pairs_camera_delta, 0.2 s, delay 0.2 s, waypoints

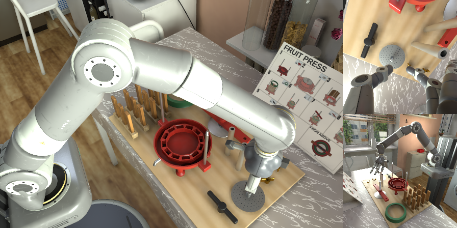R 259 188 842, 9 57 82, 45 -76 48, 33, tips 0 -30 176, 30 121 160, 0 27 178, -30 121 160. Camera 899, -5 -65 -76

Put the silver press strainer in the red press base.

position x=-3 y=+29 z=+14 rotation rx=+0.5 ry=+2.5 rz=+2.4 grip=-1 thumb thumb_x=+0 thumb_y=+0 thumb_z=+0 index index_x=+0 index_y=+3 index_z=-3 middle middle_x=+0 middle_y=+0 middle_z=+0 ring ring_x=+0 ring_y=+3 ring_z=-3
